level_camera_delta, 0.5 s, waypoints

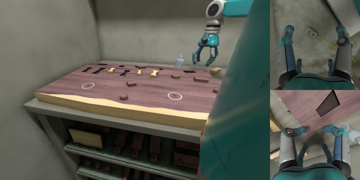R 346 158 559, 1 100 -1, -4 1 100, 62, tips 0 -38 123, 38 0 123, 0 38 123, -38 0 123. L -205 661 -405, 0 100 0, 62 0 79, 126, tips 0 73 123, 73 0 123, 0 -73 123, -73 0 123. Base. Head -52 30. Camera 1040, 0 50 86, 100 0 0

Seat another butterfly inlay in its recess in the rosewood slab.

R609509549501518499501t500499500i501500500m500500500r500500500 L500499500500500500500 B500500500 E503501
